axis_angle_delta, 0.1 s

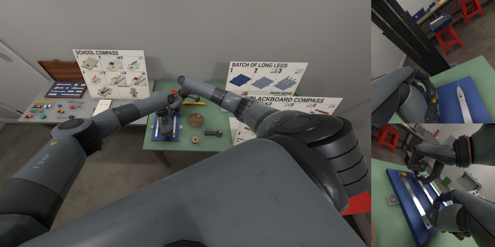R 542 -135 21, -2 14 -99, -14 98 14, 0, tips 35 77 94, 30 110 121, 6 40 65, -13 38 59. L 426 -39 24, 0 0 -100, 100 -9 0, 2, tips 17 -33 107, 25 -58 109, 6 -45 64, -14 -43 57. Base. Head -24 61. Camera 109 -26 695, 44 -19 -88, -40 -92 0

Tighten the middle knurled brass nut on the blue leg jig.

right position: 0.0 0.0 -0.2; rotation: -0.99 -0.16 0.04 0.5; thumb: 0.0 0.0 0.0; index: 0.0 -0.2 0.1; middle: 0.0 -0.1 0.0; ring: 0.0 0.0 0.0
left position: -0.2 0.1 0.0; rotation: 0.03 -0.01 -1.00 16.9; gripper: 0.0; thumb: 0.1 -0.6 -0.2; index: -0.1 0.7 -0.4; middle: 0.0 0.0 0.0; ring: 0.0 0.0 0.0
base: 0.0 0.0 0.0
